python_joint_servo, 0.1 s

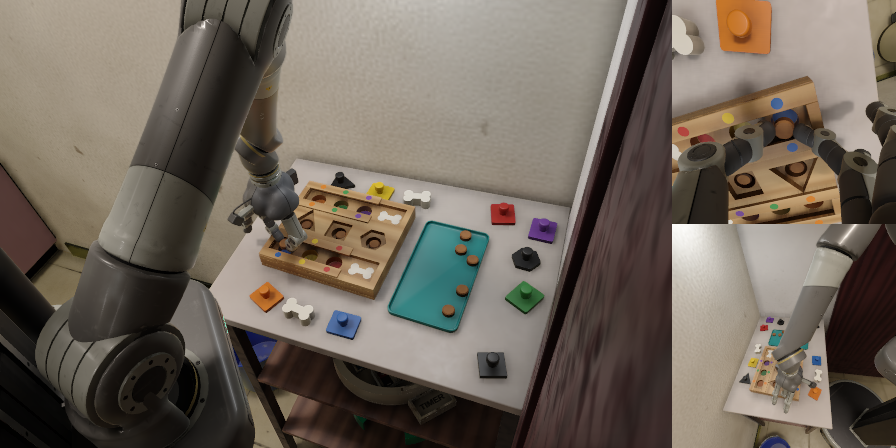R joints -32 47 32 115 -56 37 -26, 313 410 61, 0 0 -100, -39 92 0, 19, tips 0 -22 176, 30 95 176, 0 20 178, -30 94 177. Torso joints 883. Base. Camera 234 -392 914, 16 67 -72, 93 -36 -12
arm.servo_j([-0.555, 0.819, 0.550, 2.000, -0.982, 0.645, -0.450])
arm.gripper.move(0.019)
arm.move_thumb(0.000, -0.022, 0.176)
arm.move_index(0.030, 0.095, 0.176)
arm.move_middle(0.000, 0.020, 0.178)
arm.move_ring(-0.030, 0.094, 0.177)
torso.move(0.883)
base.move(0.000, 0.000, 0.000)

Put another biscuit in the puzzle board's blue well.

arm.servo_j([-0.553, 0.818, 0.551, 2.000, -0.981, 0.645, -0.452])
arm.gripper.move(0.023)
arm.move_thumb(0.000, -0.025, 0.176)
arm.move_index(0.030, 0.094, 0.176)
arm.move_middle(0.000, 0.023, 0.178)
